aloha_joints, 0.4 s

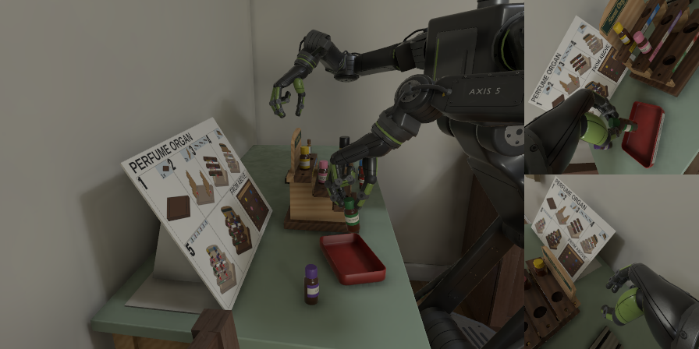R joints 70 59 -59 122 66 -74 54, 465 -177 1032, -3 20 -98, 99 17 0, 32, tips 15 23 124, 24 70 126, 6 70 126, -10 40 66, -21 39 60. L joints 62 73 -77 133 48 -55 30, 403 227 917, 11 13 -99, -81 59 -1, 14, tips 16 -31 125, 23 -60 126, 7 -60 126, -10 -42 57, -22 -41 52. Torso joints 431. Base. Camera 594 846 1185, -4 -95 -31, -100 5 -4
[1.081, 1.273, -1.347, 2.322, 0.829, -0.968, 0.528, 0.14, 0.016, -0.031, 0.125, 0.023, -0.060, 0.126, 0.007, -0.060, 0.126, -0.010, -0.042, 0.057, -0.022, -0.041, 0.052, 1.218, 1.028, -1.034, 2.129, 1.154, -1.300, 0.941, 0.33, 0.015, 0.023, 0.124, 0.024, 0.070, 0.126, 0.006, 0.070, 0.126, -0.010, 0.040, 0.066, -0.021, 0.039, 0.060, 0.431, 0.000, 0.000, 0.000]

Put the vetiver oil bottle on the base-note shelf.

[1.116, 1.241, -1.354, 2.290, 1.071, -0.827, 0.173, 0.00, 0.016, -0.039, 0.123, 0.023, -0.057, 0.125, 0.006, -0.057, 0.124, -0.010, -0.042, 0.058, -0.021, -0.041, 0.052, 1.218, 1.028, -1.033, 2.129, 1.154, -1.299, 0.941, 0.33, 0.015, 0.023, 0.124, 0.024, 0.070, 0.126, 0.006, 0.070, 0.126, -0.010, 0.040, 0.065, -0.021, 0.039, 0.059, 0.431, 0.000, 0.000, 0.000]
